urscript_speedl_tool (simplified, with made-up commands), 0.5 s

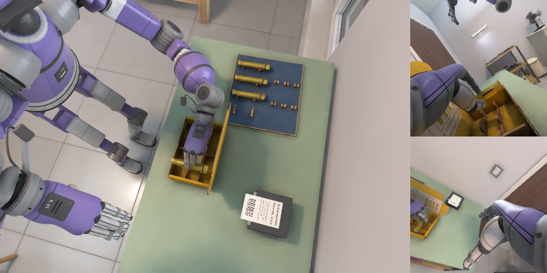R -221 536 35, 0 100 0, 92 0 -40, 96, tips 15 -12 123, 21 106 124, 4 106 125, -13 107 122. L -71 829 187, -15 81 -56, 20 58 79, 7, tips 16 -31 124, 16 -62 125, 7 -45 63, -11 -43 56. Base. Camera 912, -3 95 32, 100 3 0

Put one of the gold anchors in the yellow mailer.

right: speedl(in_tool([0.000, 0.000, 0.000, 0.00, 0.00, 0.00]), a=5)
right: rq_move(0)
right: set_thumb([0.000, 0.000, 0.000])
right: set_index([0.000, 0.000, 0.000])
right: set_middle([0.000, 0.000, 0.000])
right: set_ring([0.000, 0.000, 0.000])
left: speedl(in_tool([-0.002, -0.006, 0.006, 0.00, 0.00, 0.00]), a=5)
left: rq_move(255)
left: set_thumb([0.000, 0.000, 0.000])
left: set_index([0.000, 0.000, 0.000])
left: set_middle([0.000, 0.000, 0.000])
left: set_ring([0.000, 0.000, 0.000])
set_base([0.000, 0.000, 0.000])
